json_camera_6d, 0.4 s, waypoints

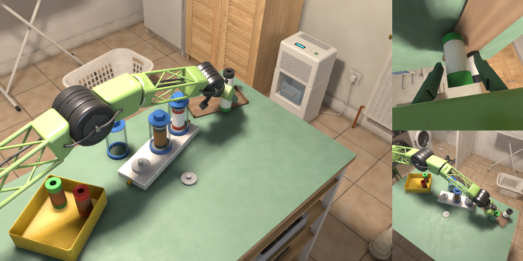R 119 -132 1568, 34 16 93, -84 -39 37, 68. Base. Camera 1054, 3 -72 -69
{"arm": {"position": [0.119, -0.132, 1.568], "rotation": [-0.423, 0.906, 0.001, -0.840, -0.393, 0.374], "gripper": 0.068}, "base": [0.000, 0.000, 0.000]}

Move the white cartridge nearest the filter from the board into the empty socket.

{"arm": {"position": [0.119, -0.133, 1.566], "rotation": [-0.421, 0.907, 0.005, -0.840, -0.393, 0.374], "gripper": 0.028}, "base": [0.000, 0.000, 0.000]}
